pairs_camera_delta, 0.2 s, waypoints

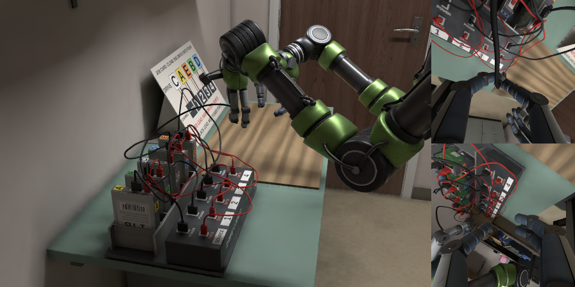R 145 -98 1235, -32 93 -19, 86 36 35, 38, tips 0 -28 145, 12 28 146, -12 27 146. L 48 -75 1164, 4 78 62, -22 -60 77, 12, tips 0 3 143, 12 -11 143, -12 -42 147. Base. Camera 690, -2 -90 -43

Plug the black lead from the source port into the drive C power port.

R: position x=+7 y=-18 z=-4 rotation rx=+9.4 ry=-5.6 rz=-0.1 grip=-9 thumb thumb_x=+0 thumb_y=+1 thumb_z=+0 index index_x=+0 index_y=-2 index_z=+0 middle middle_x=+0 middle_y=-1 middle_z=+0 | L: position x=-68 y=-13 z=-25 rotation rx=-4.7 ry=+3.4 rz=-5.8 grip=-12 thumb thumb_x=+0 thumb_y=-23 thumb_z=-15 index index_x=+0 index_y=+28 index_z=-16 middle middle_x=+0 middle_y=+0 middle_z=+0 | base forward=+0 left=+0 turn_left=+0.0
